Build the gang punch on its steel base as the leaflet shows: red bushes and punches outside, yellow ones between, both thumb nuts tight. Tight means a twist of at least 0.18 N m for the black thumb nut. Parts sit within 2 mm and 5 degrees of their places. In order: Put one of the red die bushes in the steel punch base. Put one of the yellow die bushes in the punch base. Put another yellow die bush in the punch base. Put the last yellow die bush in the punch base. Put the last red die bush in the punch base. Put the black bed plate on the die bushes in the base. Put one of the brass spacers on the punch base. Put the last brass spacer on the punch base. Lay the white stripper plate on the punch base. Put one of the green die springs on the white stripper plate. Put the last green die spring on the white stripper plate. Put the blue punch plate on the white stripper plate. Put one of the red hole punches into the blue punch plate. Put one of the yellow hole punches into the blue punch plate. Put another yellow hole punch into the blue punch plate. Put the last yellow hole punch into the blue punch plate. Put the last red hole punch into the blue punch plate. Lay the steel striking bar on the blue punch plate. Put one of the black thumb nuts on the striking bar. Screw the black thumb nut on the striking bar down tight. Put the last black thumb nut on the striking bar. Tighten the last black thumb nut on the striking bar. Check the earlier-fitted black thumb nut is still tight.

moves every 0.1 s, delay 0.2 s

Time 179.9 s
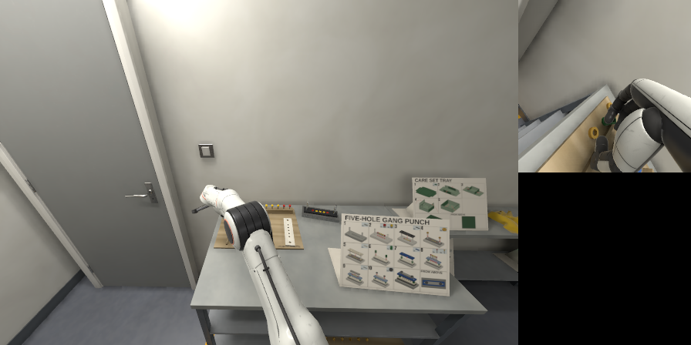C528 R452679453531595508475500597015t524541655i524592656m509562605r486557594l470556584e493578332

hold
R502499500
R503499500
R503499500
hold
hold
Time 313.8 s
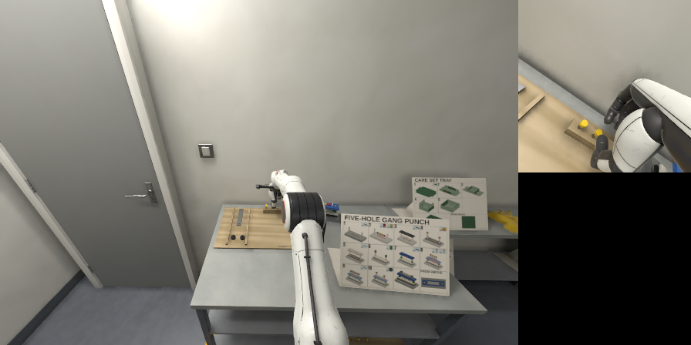C528 R522671471501600500501500600012t525543655i524591657m509562605r486557593l470556585e528574339

R500507499
R500504499
R500502499
R500501498
hold
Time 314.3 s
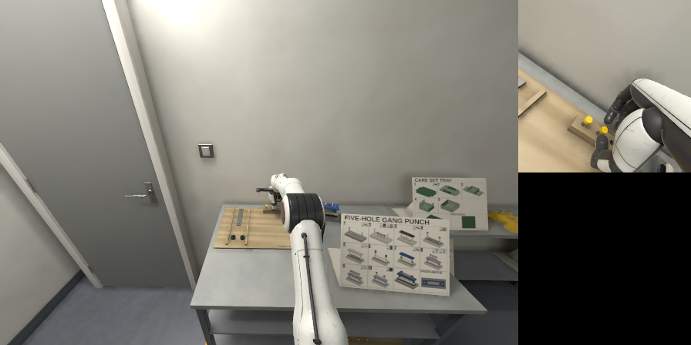C528 R522675471501600500501500600012t525543655i524591657m509562605r486557593l470556585e528575340

R500499499
hold
hold
Rt500501500i501497500
Rt500503500i501495500
Rt500504500i501495500
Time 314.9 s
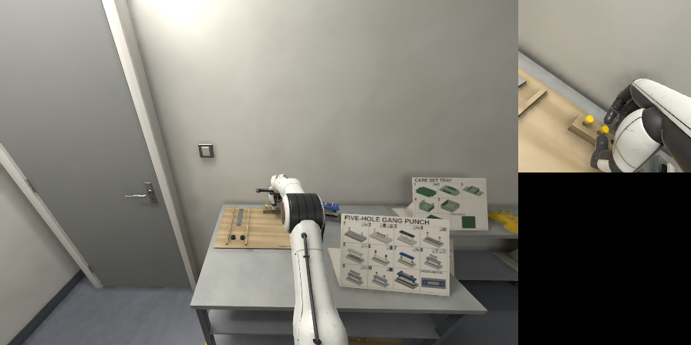C528 R522676471501600500501500600012t525543655i524591657m509562605r486557593l470556585e528575340

Ri500495500
Rt499503500i500495500
Rt499503500i500495500
Rt500503500i501494500
Rt501504500i501494500
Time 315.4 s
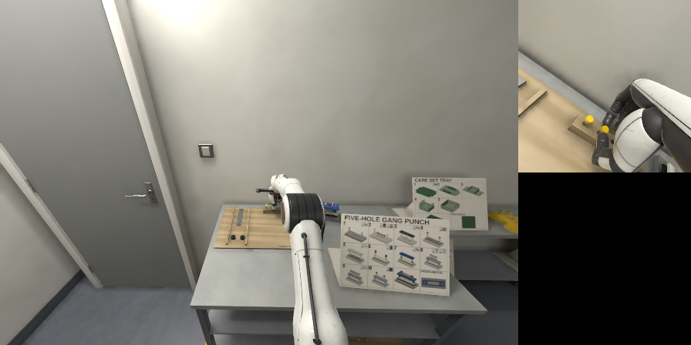C528 R522676471501600500501500600003t524548655i525583657m509562605r486557593l470556585e528575340

Rt500501499i500498498m500500499l500500499
Rt500503498i500497497m500500496r499501497l501500496
Rm500499495r500500496
Rt501505498i501496498m500500495r500500496l501501496
Rm500500495r500500496l501501496
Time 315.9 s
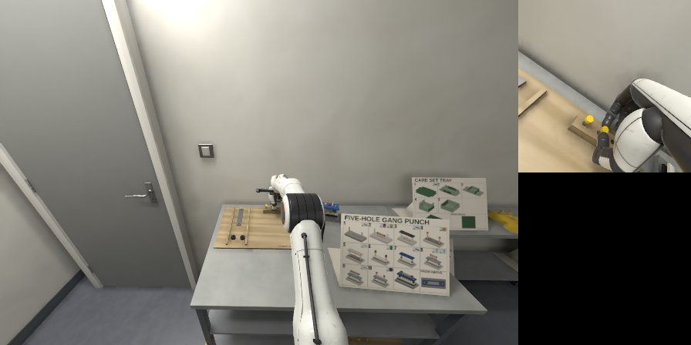C528 R522676471501600500501500600001t524549655i526580657m509562603r486557591l470556582e528575340

hold
Rm500500496r500501496l500501497
Rm500500496r500501496l500501497
R500497499
R500494499m500501497r499501498l500501498
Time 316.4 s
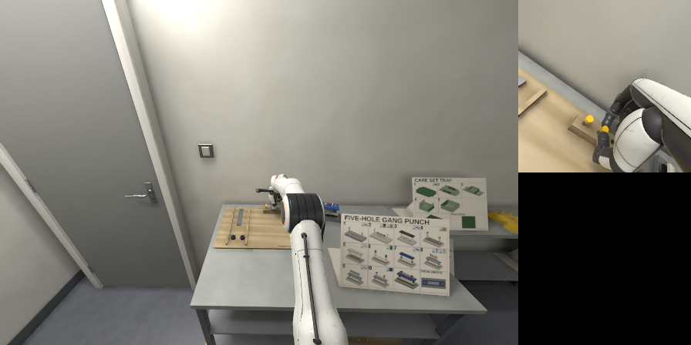C528 R522676471501600500501500600000t524549654i526580657m509562595r486557585l470557577e528575340

R500490500
R500487500r499502498
R500483499
R500481499
R500481499
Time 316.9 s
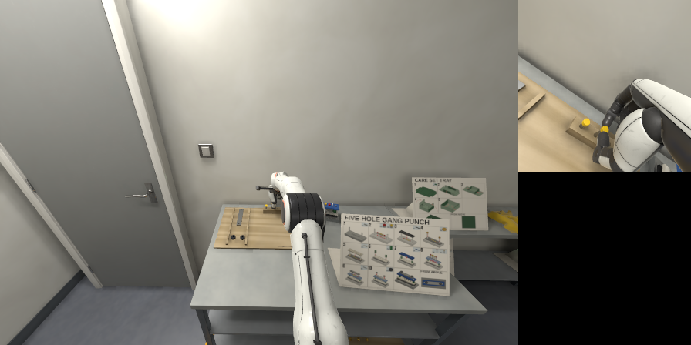C528 R522671471501600500501500600001t524549654i526580657m509563592r486559582l469559574e528574339

R500483499
R500489499
hold
hold
hold
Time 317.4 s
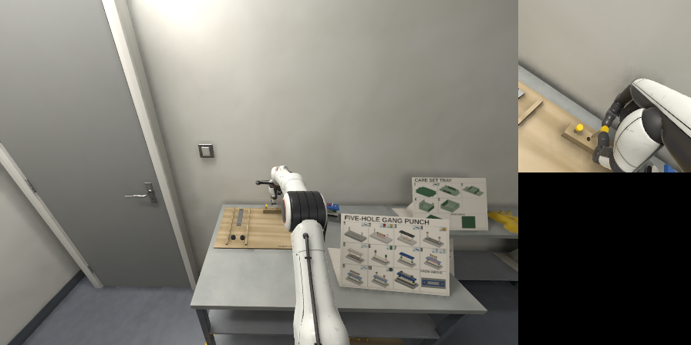C528 R522664471501600500501500600001t524549654i526580657m509563592r485560582l469559574e528572338

hold
R501489499
R505478499
R520472498500501500500
R535474496500503500500
R547479496500504500500
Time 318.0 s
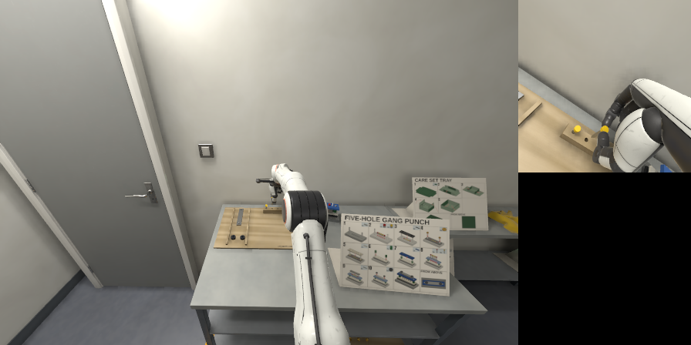C528 R523660471501600500501500600001t524549654i526580657m509563592r485560582l469559574e528571337

R549486496500504500500
R551491496500504500500
R551492496500505500500
R551493496500505500500
R551494495500504500500
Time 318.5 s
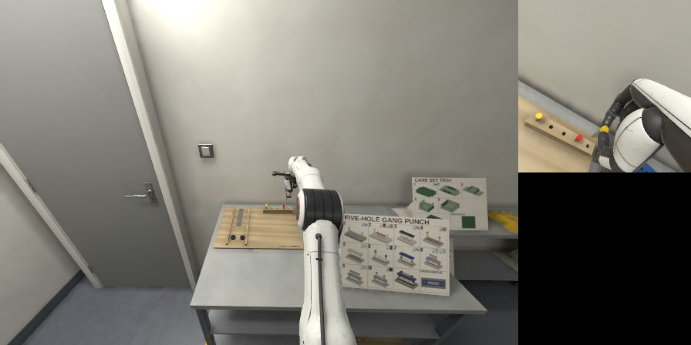C528 R547650469501600500508500600001t525549654i526580657m509563592r485560582l469559574e537568334

R552495495500504500500
R552496495500505499500
R551498496500505499500
R550499496500505500500
R546504496500504500500
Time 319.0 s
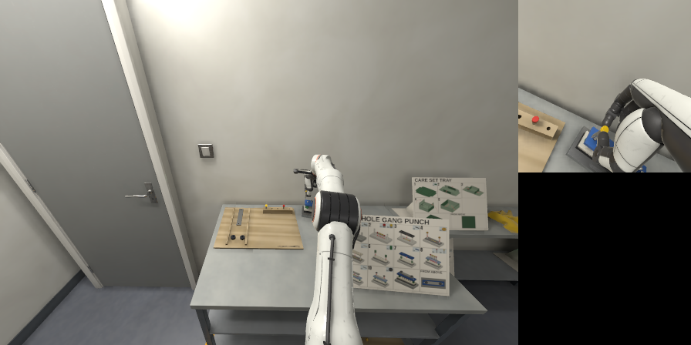C528 R575648467500600500517500599001t525549654i526580657m509563592r485560582l469559574e547571335

R540509496501503499500
R523513497501502499500
R508513498
R500508499
hold
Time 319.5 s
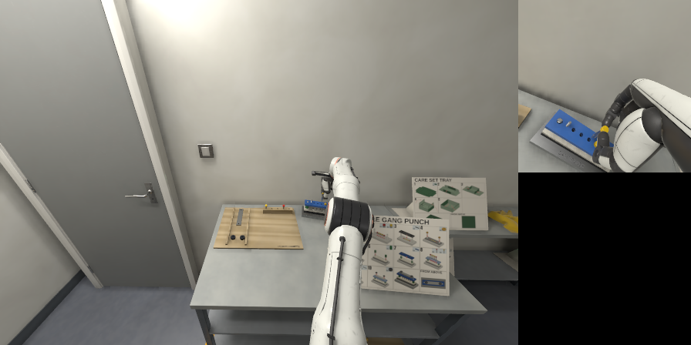C528 R598652466500600500523500597001t525549654i526580657m509563592r485560582l469559574e556578337

hold
hold
hold
R498498499
hold
hold
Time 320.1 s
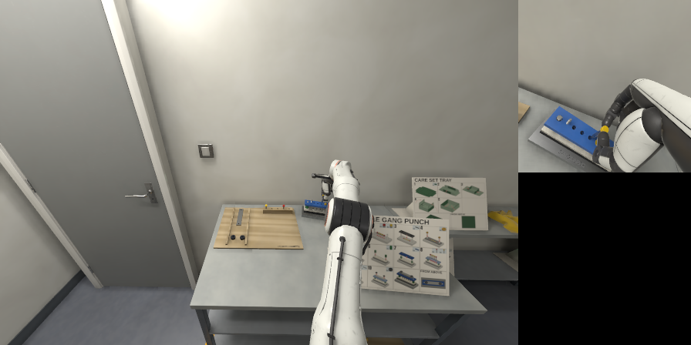C528 R598654466500600500523500597001t525549654i526580657m509563592r485560582l469559574e557578337

R499499498
hold
hold
R499500499
R500501498500501501500
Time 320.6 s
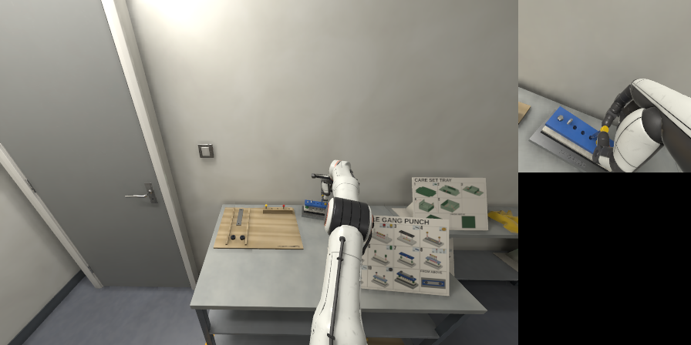C528 R598654466500600500523500597001t525549654i526580657m509563592r485560582l469559574e556578337

R500502498
R500501498
R499501499
R499501499
R499501499
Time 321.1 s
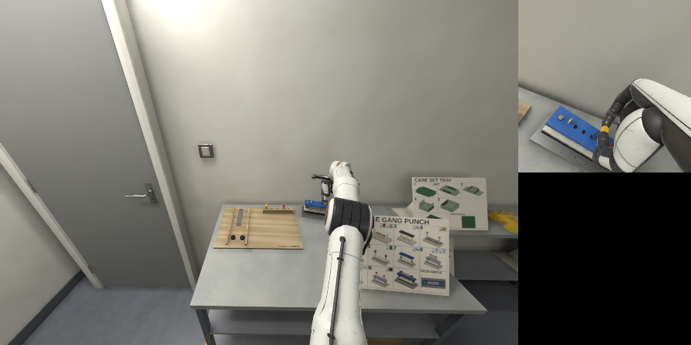C528 R598655466499600500524500597001t525549654i526580657m509563592r485560582l469559574e557578337

R499501499
R499502499
R499503498
hold
hold
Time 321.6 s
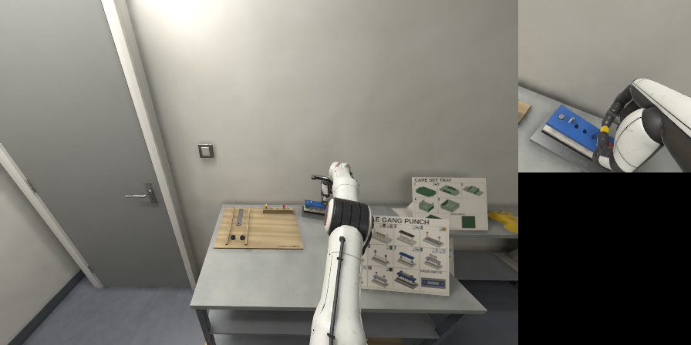C528 R598657466500600500524500597001t525549654i526580657m509563592r485560582l469559574e557578337

R500498499
hold
R499500499
R499504499501500499500
R500509499
R500511499
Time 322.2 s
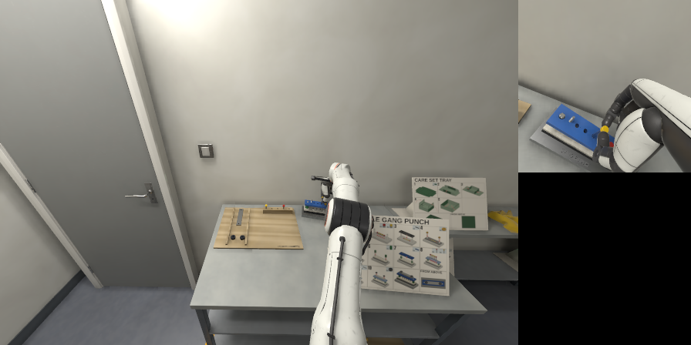C528 R598658466500600500524500597001t525549654i526580657m509563592r485560582l469559574e557578337

R500511499
R499511499
R499511499
R499508499
R500504499
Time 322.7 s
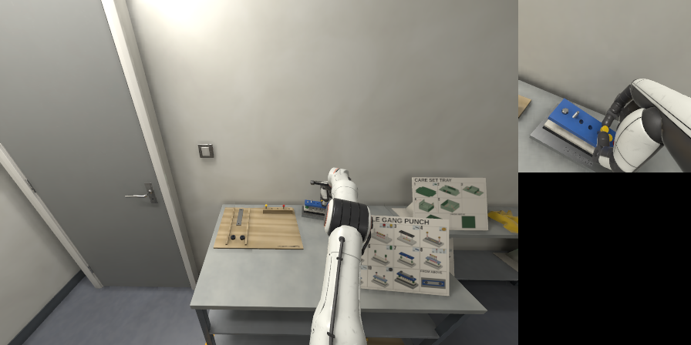C528 R598665466500600501524499597001t525549654i526580657m509563592r485560582l469559574e557579338

hold
hold
hold
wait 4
R500500498500499500500t500502499i500498499
Rt500499500i500499500
